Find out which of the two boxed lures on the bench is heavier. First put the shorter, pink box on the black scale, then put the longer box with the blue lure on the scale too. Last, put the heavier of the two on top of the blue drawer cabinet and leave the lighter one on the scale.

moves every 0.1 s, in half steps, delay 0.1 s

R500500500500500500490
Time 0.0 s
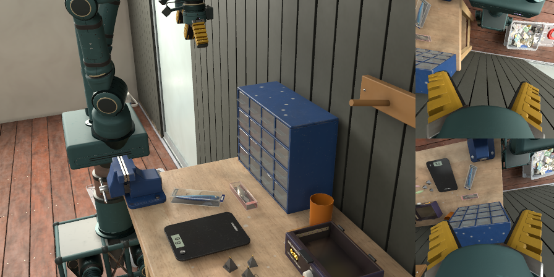C525 R486584598500600500467500594087e403549603 L474587684500600500467500594087e401549726

R504512496
R511532489500502500474
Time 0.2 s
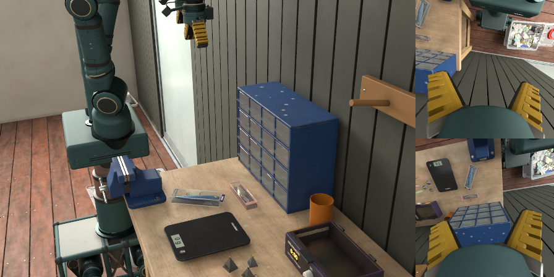C525 R486584598500600500467500594087e403549603 L474587684500600500467500594087e401549726

R521558479500512500500
R530578470500522500500
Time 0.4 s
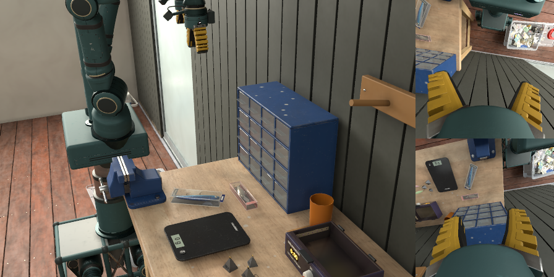C525 R488589597500600500468500595063e403549603 L474587684500600500467500594087e401549726

R532584467500530500500
R531582469500536500500
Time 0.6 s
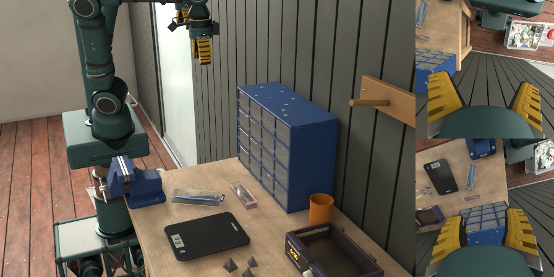C525 R491598593500600500477500597062e406549602 L474587684500600500467500594087e401549726

R528576472500538500500
R527576473499538499500
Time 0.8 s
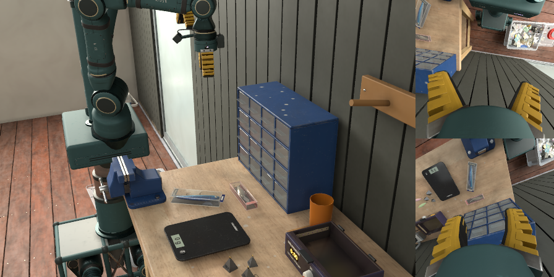C525 R494606590499600500491500600062e410550602 L474587684500600500467500594087e401549726

R527574473499538499500
R528574472499538499500
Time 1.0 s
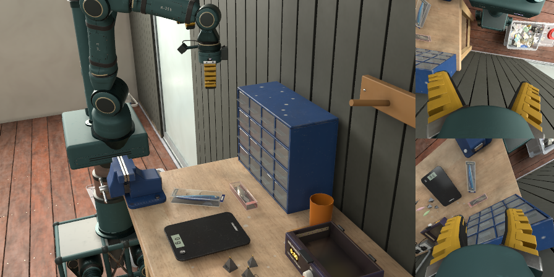C525 R497614587500600500505500600062e414550602 L474587684500600500467500594087e401549726

R528576472500538500500
R530576473500538500500
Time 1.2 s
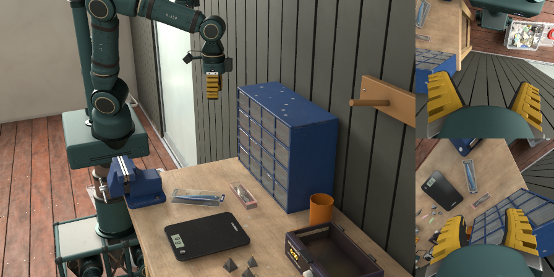C525 R500622584500600500519500598062e419551601 L474587684500600500467500594087e401549726

R527574473499538499500
R527576473500538497500
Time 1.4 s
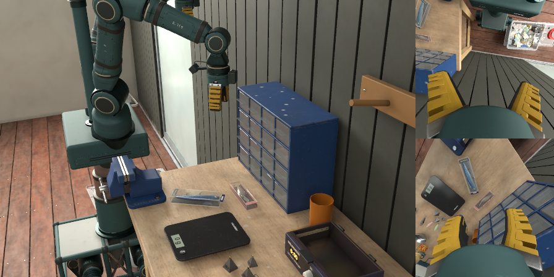C525 R503631581499600500533500594062e425552600 L474587684500600500467500594087e401549726

R527574473500538497500
R528576472500538500500
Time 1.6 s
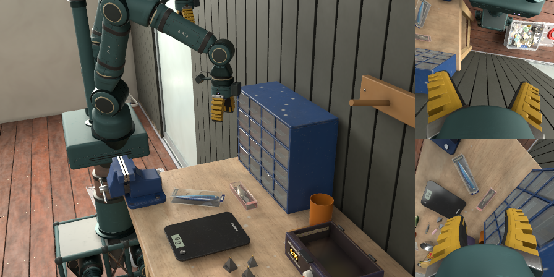C525 R506639578500600500546500589062e430554599 L474587684500600500467500594087e401549726

R528576474500538500500
R527576476500538500500
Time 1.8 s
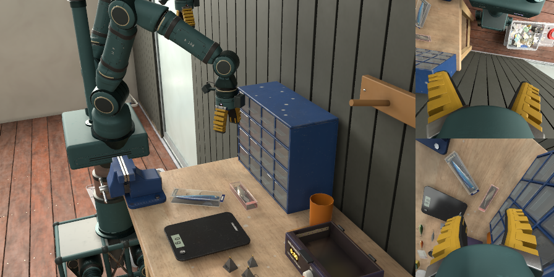C525 R509647575499600500558500582062e437557597 L474587684500600500467500594087e401549726

R524578476499538499500
R523578477499538499500
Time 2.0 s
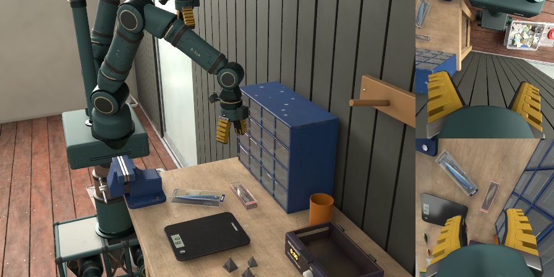C525 R512655573499600500569500572062e443560596 L474587684500600500467500594087e401549726

R523580480499538499500
R521580481500538500500
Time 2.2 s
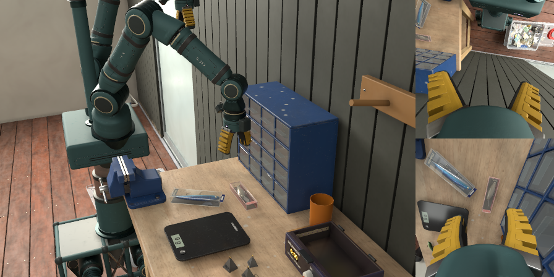C525 R514663571500600500579500562062e449564595 L474587684500600500467500594087e401549726

R521582484500536500500
R520590483499536499500
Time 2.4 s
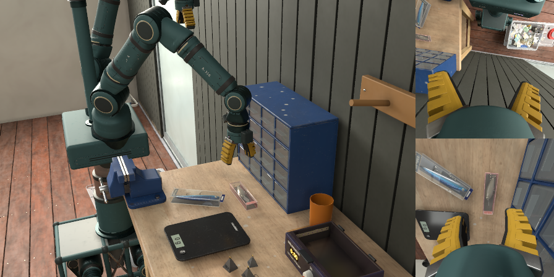C525 R517672569499600500586500550062e455569594 L474587684500600500467500594087e401549726

R520596486499530499500
R517600491500518500500
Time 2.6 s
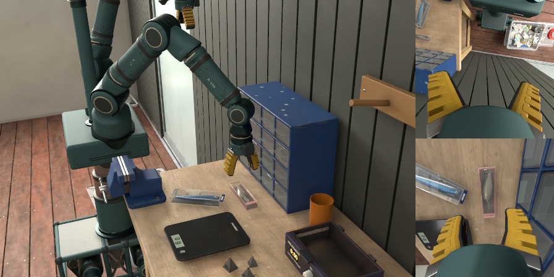C525 R518680567499600500591500541062e461574593 L474587684500600500467500594087e401549726

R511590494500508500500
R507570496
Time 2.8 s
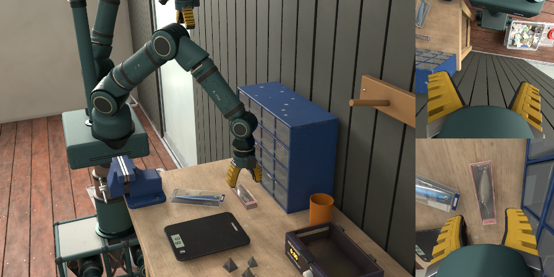C525 R521693566499600500594501534062e467581592 L474587684500600500467500594087e401549726

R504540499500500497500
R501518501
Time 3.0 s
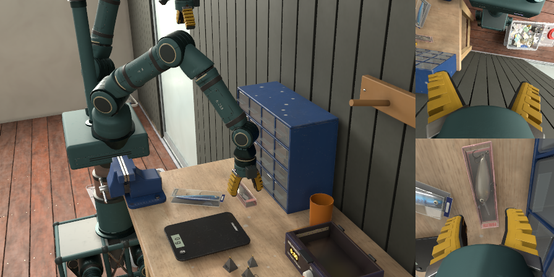C525 R521699566499600500594501533062e471587591 L474588684500600500467500594087e401549726

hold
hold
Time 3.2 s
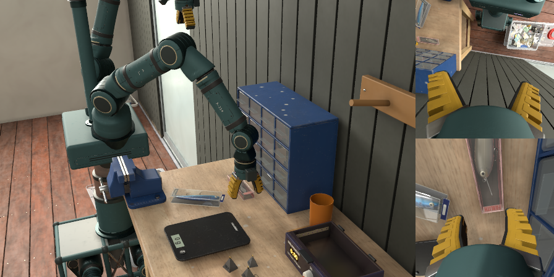C525 R521700566500600500594500533062e472588590 L474587684500600500467500594087e401549726

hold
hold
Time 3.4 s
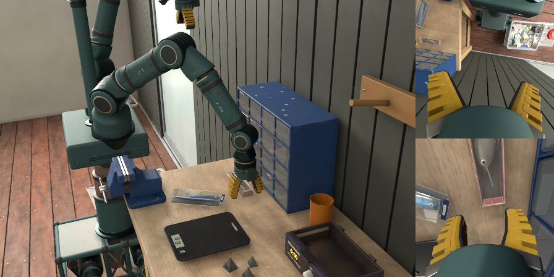C525 R521700566500600500594500533062e472588590 L474587684500600500467500594087e401549726

R499488510500500500493
R494480525
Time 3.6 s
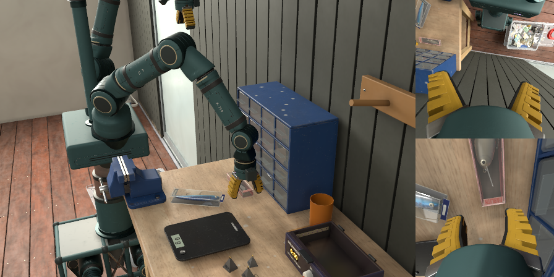C525 R521700566500600500594500533062e472588590 L474587684500600500467500594087e401549726

R488482547500500497500
R483492565501500496500
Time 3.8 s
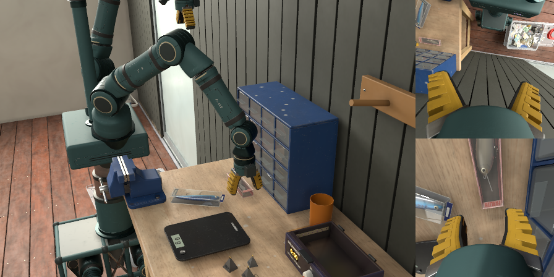C525 R521698568500600500594500533062e471586592 L474588684500600500467500594087e401549726

R482498572503500494500e489472520
R483502571503500494500e492478520
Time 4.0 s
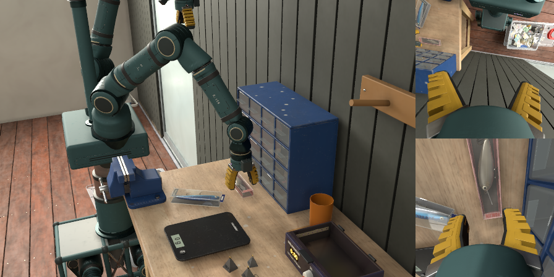C525 R519697577503600501594497533057e470582594 L474587684500600500467500594087e401549726

R489502557e497484520
R492502540e500490517
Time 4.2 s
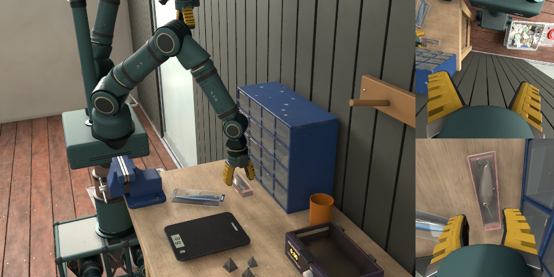C525 R517697584505600502594495533057e469580597 L474588684500600500467500594087e401549726

R494502523
R497500509
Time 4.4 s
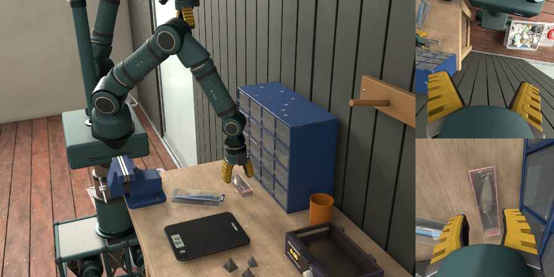C525 R516698588505600502594495533057e469579598 L474588684500600500467500594087e401549726

hold
hold
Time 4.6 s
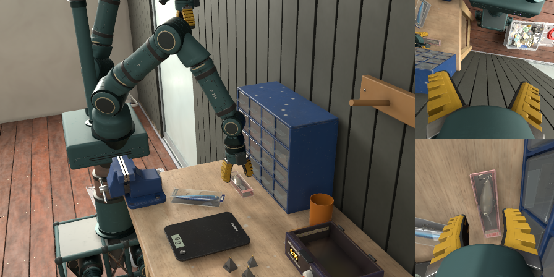C525 R516698588505600502594495533057e469578599 L474587684500600500467500594087e401549726

hold
R507518504
R510534507500498500500
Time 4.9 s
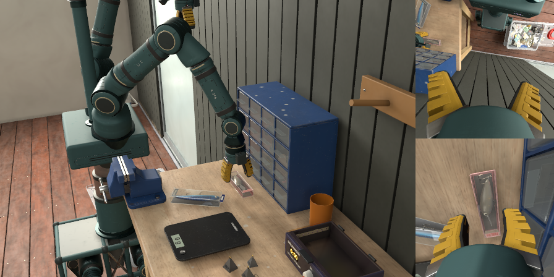C525 R516697588505600502594495533057e469578599 L474587684500600500467500594087e401549726

R509540506
R504532501
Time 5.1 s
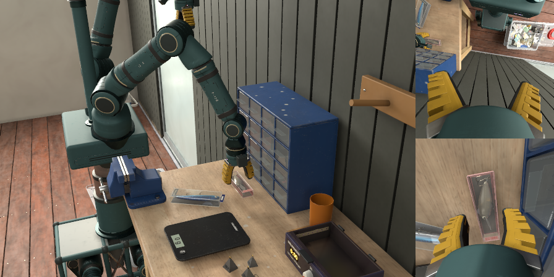C525 R517701589504600502594495534057e471581599 L474587684500600500467500594087e401549726

R500518500
hold
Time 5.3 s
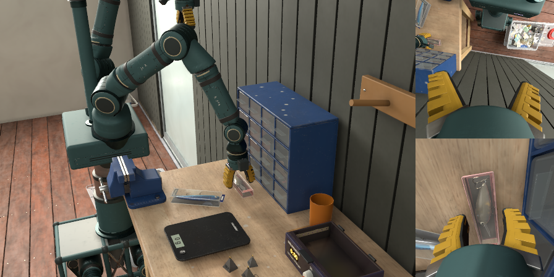C525 R518705589504600502594495534057e473584599 L474588684500600500467500594087e401549726

R500502500
R500502500500500500460
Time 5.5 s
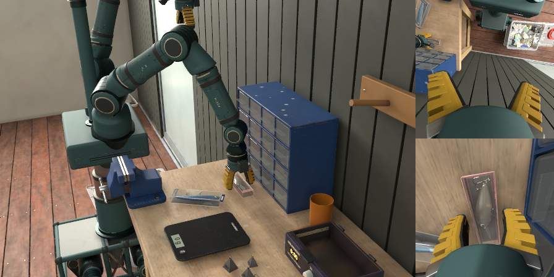C525 R518705589505600502594495534057e473584599 L474587684500600500467500594087e401549726

R500500500500500500460
R500498500500500500460
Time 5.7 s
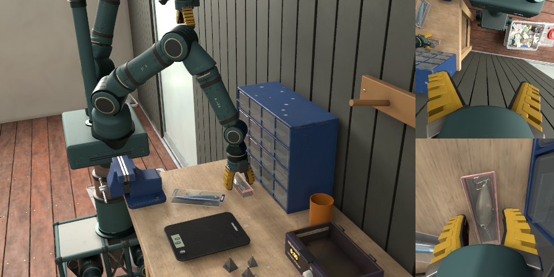C525 R518706589504600502594495534057e474584599 L474587684500600500467500594087e401549726

R500500500500500500460
R500500500500500500461
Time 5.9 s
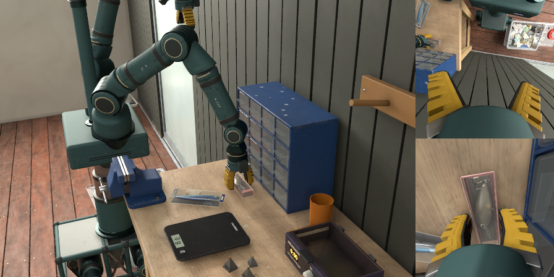C525 R518706589505600502594495534047e473584599 L474587684500600500467500594087e401549726

hold
hold
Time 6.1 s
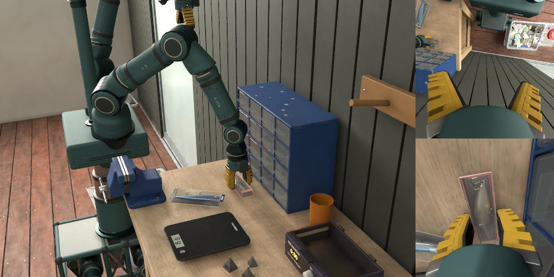C525 R518705589504600502594495534038e473584599 L474587684500600500467500594087e401549726

hold
R493482499
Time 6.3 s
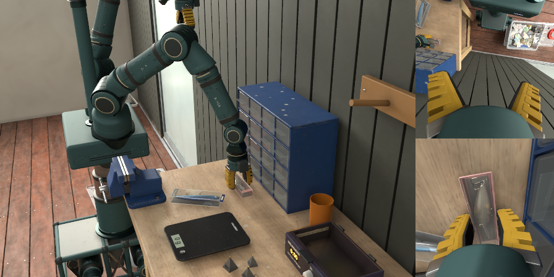C525 R518705589504600502594495534038e473584599 L474587684500600500467500594087e401549726

R484458493
R476432479
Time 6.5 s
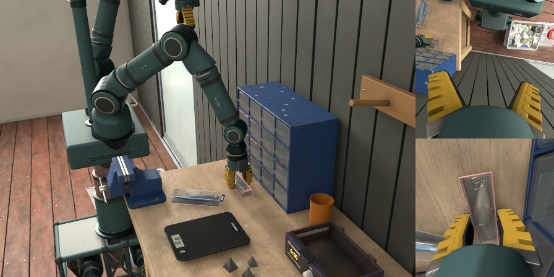C525 R517704589504600502594495534038e473583599 L474588684500600500467500594087e401549726

R470420459
R473436431
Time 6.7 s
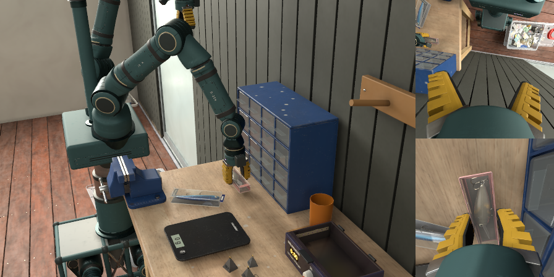C525 R516699588505600502594495534038e468578598 L474588684500600500467500594087e401549726

R477462404
R484486391
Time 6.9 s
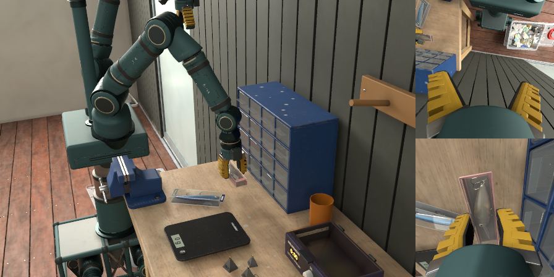C525 R512689580505600502594495534038e462573596 L474587684500600500467500594087e401549726

R487496388500502500500
R487502386
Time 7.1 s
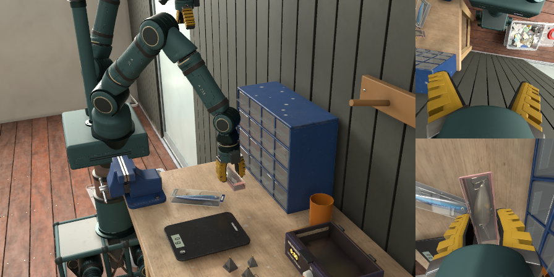C525 R510688569505600502594495534038e459574591 L474587684500600500467500594087e401549726

R487500386
R488500387
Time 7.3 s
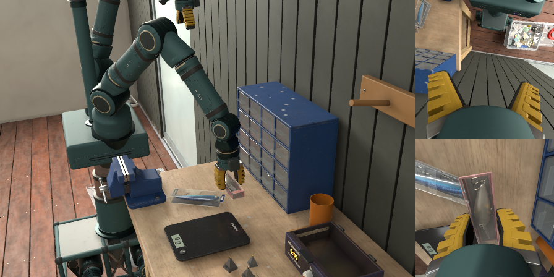C525 R508688557504600502594495533038e458576586 L474587684500600500467500594087e401549726

R488502390
R488506393
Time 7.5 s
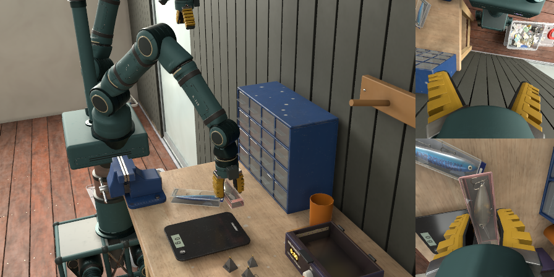C525 R507688545504600502594495533038e458580581 L474587684500600500467500594087e401549726

R488510401
R493522431
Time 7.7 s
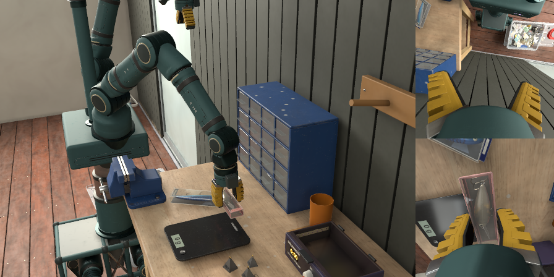C525 R506688533504600502594495533038e457584577 L474587684500600500467500594087e401549726

R496528462
R500520489
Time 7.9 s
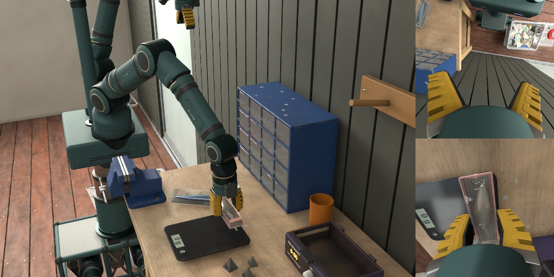C525 R505690525505600502594495533038e458589573 L474587684500600500467500594087e401549726

R500506497
hold
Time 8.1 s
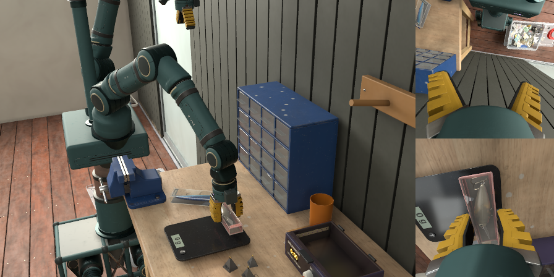C525 R505693523505600502594495533038e458591571 L474588684500600500467500594087e401549726

hold
R500514500
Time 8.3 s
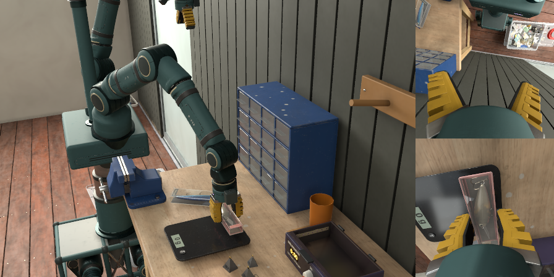C525 R505693523505600502594495533038e458591571 L474587684500600500467500594087e401549726

R500526500
R500530500
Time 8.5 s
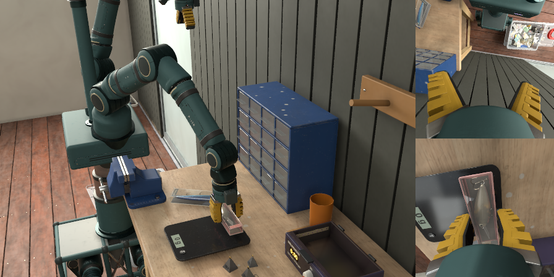C525 R505694523505600502594495533038e458592571 L474587684500600500467500594087e401549726

R500526500
R499522501
